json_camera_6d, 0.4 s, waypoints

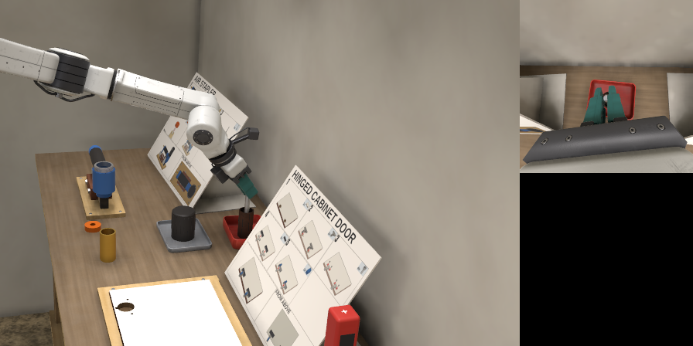R -27 43 1877, 45 66 60, 50 37 -78, 11. Base. Camera 909, 7 -92 -39
{"arm": {"position": [-0.027, 0.043, 1.877], "rotation": [0.735, -0.658, 0.164, 0.505, 0.369, -0.780], "gripper": 0.011}, "base": [0.000, 0.000, 0.000]}

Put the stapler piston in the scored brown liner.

{"arm": {"position": [-0.028, 0.046, 1.878], "rotation": [0.735, -0.658, 0.164, 0.505, 0.369, -0.780], "gripper": 0.000}, "base": [0.000, 0.000, 0.000]}
